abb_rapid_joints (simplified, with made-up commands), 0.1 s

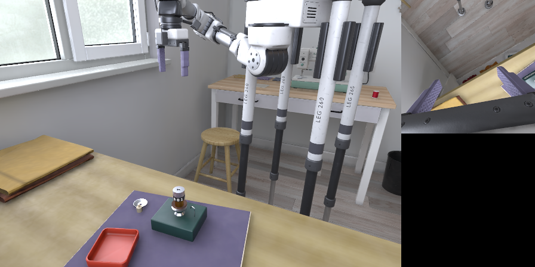R joints 103 103 -60 131 120 -103 35, 493 -172 277, 0 0 -100, 0 100 0, 110. Torso joints 585. Camera 973 508 399, -61 -70 -38, -75 66 0
MoveAbsJ [103.2,102.9,-59.8,131.0,120.2,-102.8,34.9], v10, fine, tool0;
g_MoveTo 110.0;
Set_torso [584.6];

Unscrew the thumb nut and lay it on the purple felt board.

g_MoveTo 70.0;
